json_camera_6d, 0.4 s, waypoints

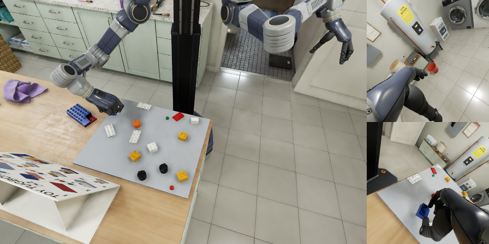R -310 -40 880, 0 65 76, 100 1 -1, 14, tips 17 25 107, 17 66 108, 6 43 67, -10 40 59, -21 40 53. L 594 -275 830, -2 65 76, -76 -50 41, 96, tips 15 12 123, 21 -106 124, 4 -106 125, -13 -107 122, -28 -104 102. Base. Camera 702, 2 -65 -76
{"right": {"position": [-0.310, -0.040, 0.880], "rotation": [0.015, -0.759, 0.651, 1.000, 0.009, -0.012], "gripper": 0.014, "thumb": [0.017, 0.025, 0.107], "index": [0.017, 0.066, 0.108], "middle": [0.006, 0.043, 0.067], "ring": [-0.010, 0.040, 0.059], "little": [-0.021, 0.040, 0.053]}, "left": {"position": [0.594, -0.275, 0.830], "rotation": [-0.648, 0.570, -0.506, -0.762, -0.501, 0.411], "gripper": 0.096, "thumb": [0.015, 0.012, 0.123], "index": [0.021, -0.106, 0.124], "middle": [0.004, -0.106, 0.125], "ring": [-0.013, -0.107, 0.122], "little": [-0.028, -0.104, 0.102]}, "base": [0.000, 0.000, 0.000]}

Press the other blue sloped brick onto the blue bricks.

{"right": {"position": [-0.339, -0.041, 0.879], "rotation": [-0.270, -0.737, 0.619, 0.963, -0.214, 0.165], "gripper": 0.000, "thumb": [0.017, 0.029, 0.105], "index": [0.018, 0.061, 0.106], "middle": [0.006, 0.044, 0.065], "ring": [-0.010, 0.042, 0.058], "little": [-0.021, 0.040, 0.052]}, "left": {"position": [0.594, -0.275, 0.830], "rotation": [-0.648, 0.570, -0.506, -0.762, -0.501, 0.411], "gripper": 0.096, "thumb": [0.015, 0.012, 0.123], "index": [0.021, -0.106, 0.124], "middle": [0.004, -0.106, 0.125], "ring": [-0.013, -0.107, 0.122], "little": [-0.028, -0.104, 0.102]}, "base": [0.000, 0.000, 0.000]}
